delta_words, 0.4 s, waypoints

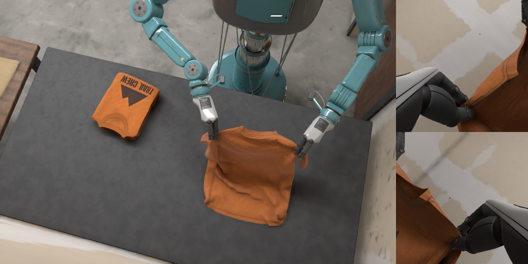R 25 1290 407, 12 78 -61, 16 -62 -76, 0, tips 16 40 126, 22 53 126, 4 48 125. L 305 1286 346, -37 78 -51, 46 63 63, 0, tips 16 -36 125, 22 -49 125, 4 -47 124. Base. Camera 1528, -2 95 31, 100 2 0

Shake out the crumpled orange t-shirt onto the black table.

R near 1 open 1t504543476i496471485m501486492 L near 2 tipaway 0t505460479i495526485m501511493 B498499500
